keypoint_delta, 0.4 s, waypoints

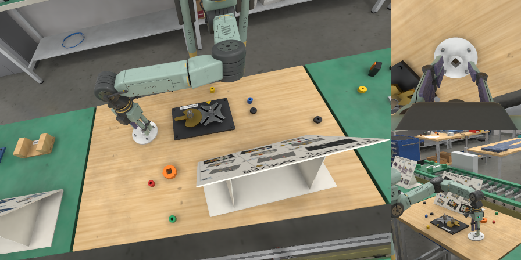R -315 627 383, 0 100 0, -94 0 35, 54. Base. Camera 674, -12 86 49, 99 14 0

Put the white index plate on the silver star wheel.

R500518500500501500500501501 B500500500
